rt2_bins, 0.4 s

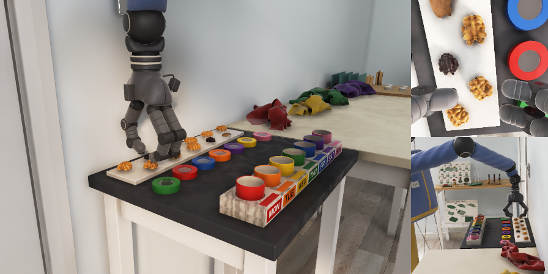R 747 266 37, 0 0 -100, -97 -23 0, 46, tips 0 -35 159, 15 34 160, -15 33 160. Camera 122 525 274, 81 -51 -28, -53 -85 1

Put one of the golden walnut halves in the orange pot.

0 128 127 122 128 128 128 186 128 130 128 128 125 128 128 125 128
